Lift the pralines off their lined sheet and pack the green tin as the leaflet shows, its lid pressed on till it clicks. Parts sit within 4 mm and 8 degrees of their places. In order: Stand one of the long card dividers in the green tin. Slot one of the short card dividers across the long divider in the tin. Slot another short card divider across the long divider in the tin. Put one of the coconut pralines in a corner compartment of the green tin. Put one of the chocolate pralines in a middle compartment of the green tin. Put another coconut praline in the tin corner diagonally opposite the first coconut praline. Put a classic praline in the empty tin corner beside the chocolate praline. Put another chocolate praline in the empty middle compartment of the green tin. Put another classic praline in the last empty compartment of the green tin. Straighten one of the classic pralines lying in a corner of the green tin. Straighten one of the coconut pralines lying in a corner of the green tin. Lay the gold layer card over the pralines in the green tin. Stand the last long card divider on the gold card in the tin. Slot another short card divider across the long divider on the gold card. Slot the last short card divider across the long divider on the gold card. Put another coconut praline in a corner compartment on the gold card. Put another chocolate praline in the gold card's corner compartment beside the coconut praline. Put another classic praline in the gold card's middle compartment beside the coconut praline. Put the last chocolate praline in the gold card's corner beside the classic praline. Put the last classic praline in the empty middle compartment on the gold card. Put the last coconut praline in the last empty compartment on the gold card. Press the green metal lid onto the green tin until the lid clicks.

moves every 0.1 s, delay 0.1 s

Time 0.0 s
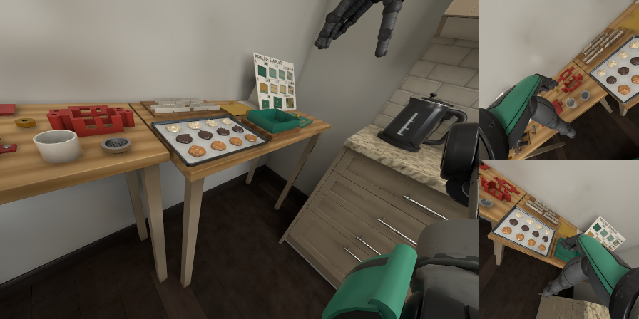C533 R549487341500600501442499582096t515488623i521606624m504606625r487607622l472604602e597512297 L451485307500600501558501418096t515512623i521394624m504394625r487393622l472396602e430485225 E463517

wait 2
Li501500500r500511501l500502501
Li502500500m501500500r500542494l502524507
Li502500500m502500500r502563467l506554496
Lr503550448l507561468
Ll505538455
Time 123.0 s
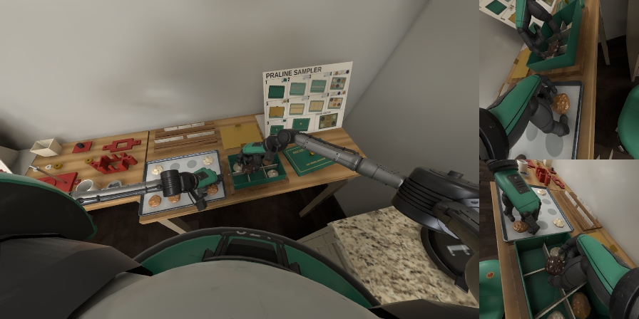C556 R506642335485596478414499552036t515511625i515582626m507543574r490540566l478539559e588573275 L471651315500600500433500426035t515487611i515419611m506456574r490460566l478461559e385568263 E508556

Li499499501
Lt499500500
hold
Li500499501
Rt500504500i500498500 Lt501497496i501502496
Rt500506500i500493500 L500502500t501495496i501504496
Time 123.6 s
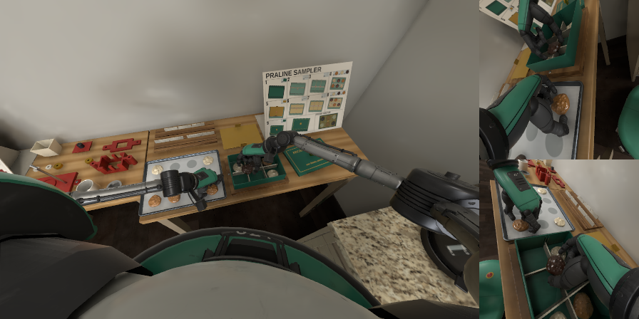C556 R506642335485596478414498552036t515511625i515582626m507543574r490540566l478539559e588573275 L471651315500600501433500426034t515487611i515419612m506456574r490460566l478461559e385568263 E508556

Ri500490500 L500502500i501505497
Rt500504500i500495500 L500501500t501496499i501504499e500498503
Rt501501499i501497499 L500501500t501495499i501505499
Rt501503499i501496499m500500499r500500499l501500499 L500502500i501505500
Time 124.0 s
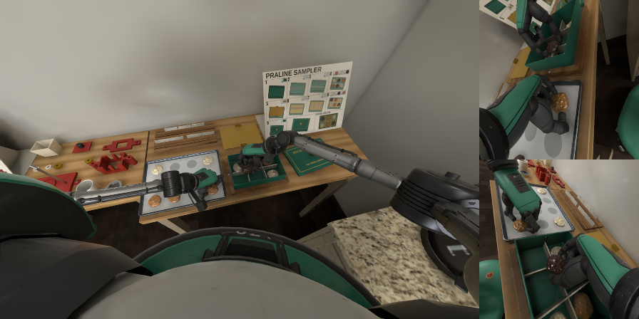C556 R506642335485596478414498552029t515516625i515576626m507543574r490540566l478539559e589573274 L471652315500600500433500426026t516482607i516425608m506456574r490460566l478461559e385568263 E508556

Ri500495499m500500498r500500498l501500498 Lt500500499i500501499
Rt500504500m500500497r500500497 Lt500498499i500503499m500500498r500500498l501499499
Rr500501498 Lm500500497r500500497l501499498
Lt500497500m500500497l501500497
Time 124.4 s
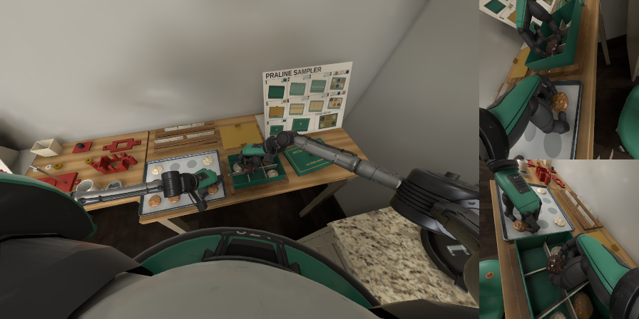C556 R506642335485596478414498552029t515515624i514575625m507543571r490540563l479539557e588573274 L471653315500600500433500426025t517481606i516426607m506456572r490460564l479461558e385568263 E508556

R500499499 Lm500500497r500500497l500500498
R501493498 Lm500500497r500500497l500500498
R505487496 Lm500500497l500499498
R515490490 L500497500
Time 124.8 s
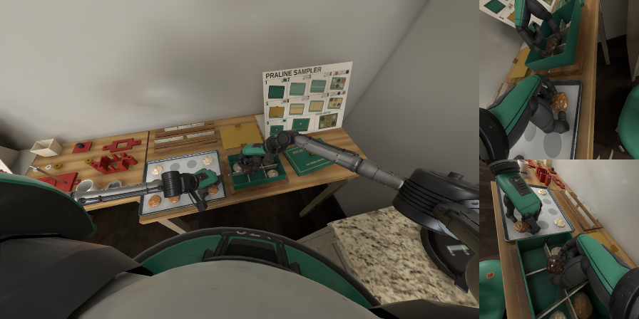C556 R506640334485597478414498552029t515515624i514575625m507543571r490541563l479539557e589572274 L471653315500600500433500426025t517481607i516426607m506456569r490460561l479461555e385568263 E508556

R523498483e524494486 L500493500m500500498r500499498l500499499
R523501482500500500500e522494485 L500490500
R518500487 L500489500
R509500493 L500485500
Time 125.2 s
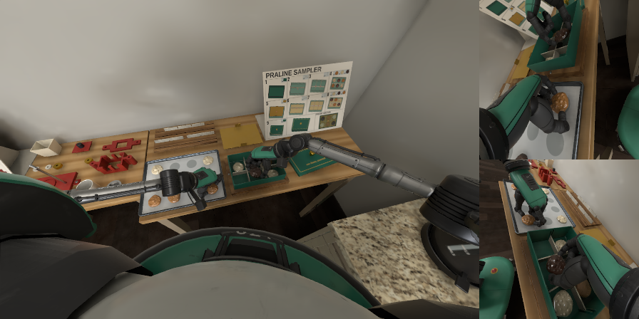C556 R515639328485597479415498552029t515515624i514575625m507543571r490541563l479539557e598570269 L471650315500600500433500426025t516481607i516426607m506456566r490459559l478459554e384567264 E508556

R502501497 L500485500
L500489500
hold
hold
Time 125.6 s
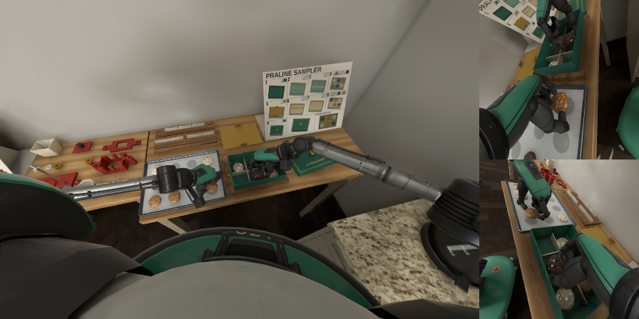C556 R517639327485597479414498552029t515515624i514575625m507543571r490541563l479539557e600569267 L471645315500600500433500426025t516481607i516426607m506456566r490459559l478459554e383564264 E508556

hold
Rt499503500i501496500r500500499l500500499
L500500500
hold
hold
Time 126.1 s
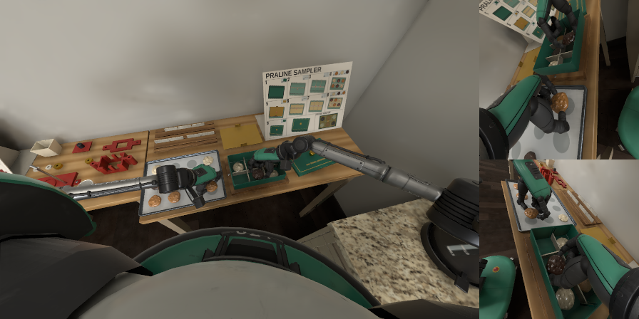C556 R516639327485597479414498552029t514515625i515574626m507543571r490541562l479539556e600569267 L471645315500600500433500426025t516481607i516426607m506456566r490459559l478459554e383564264 E508556

R500505501
R501511502
R500512502
R500510501
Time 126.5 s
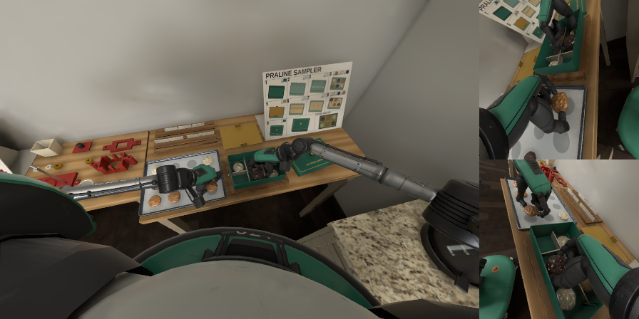C556 R517643327485597478414498552029t514515625i515574626m507543571r490541562l479539556e598571267 L471645315500600500433500426025t516481607i516426607m506456566r490459559l478459554e383564264 E508556

R500506500
hold
hold
hold
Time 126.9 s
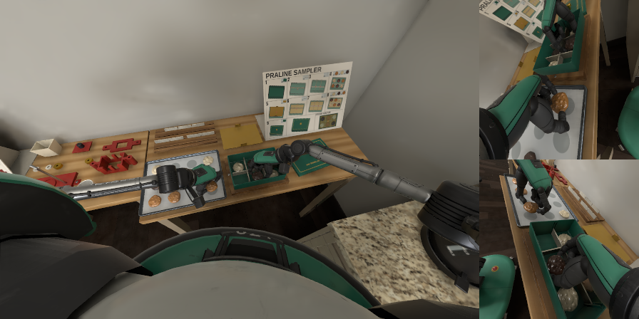C556 R517644327485597479414498552029t514515625i515574626m507543571r490541562l479539556e598572267 L471645315500600500433500426025t516481607i516426607m506456566r490459559l478459554e383564264 E508556

Rt500502500i500499500
Rt499500500i500499500
Rt500499500i500501500
Rt500498500i500502500
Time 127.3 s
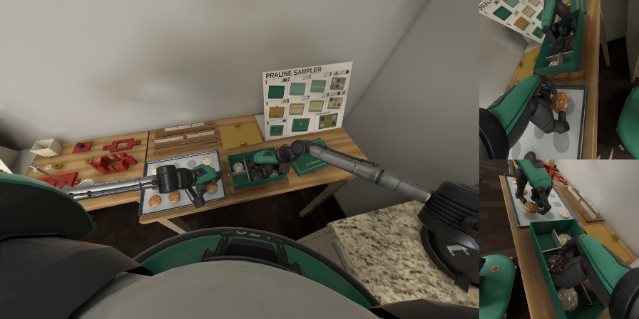C556 R517644327485597479414498552030t514514625i515575626m507543571r490541562l479539556e598572267 L471645315500600500433500426025t516481607i516426607m506456566r490459559l478459554e383564264 E508556

Ri500502500
Ri500502500
Rt501501500i500502500m500500502r500500502l500500502
Rt501502500m500500503
